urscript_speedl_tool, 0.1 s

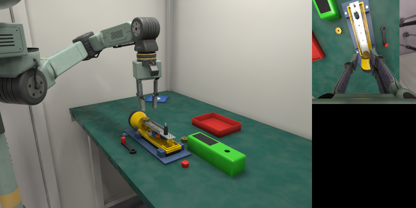R -30 247 752, 1 100 0, -95 1 -33, 31. Base. Camera 376, 0 31 95, 100 2 0

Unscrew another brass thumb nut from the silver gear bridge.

speedl(in_tool([-0.005, 0.006, 0.143, 0.01, 0.05, 0.03]), a=5)
rq_move(189)
set_base([0.000, 0.000, 0.00])
